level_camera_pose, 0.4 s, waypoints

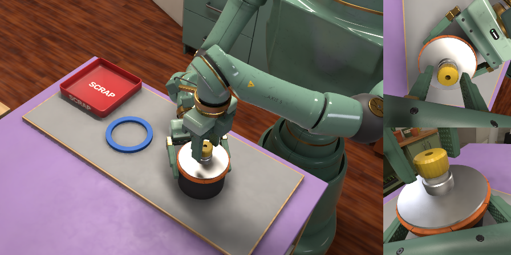R 71 792 618, 19 32 -93, -98 0 -20, 108. L 72 713 616, -1 100 1, 67 0 74, 46. Base. Camera 847, 4 73 68, 100 -6 0
R518698404519532407402500480108 L518678404499600501567500574046 B500500500

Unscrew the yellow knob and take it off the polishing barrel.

R518698405518532407402499481094 B500500499
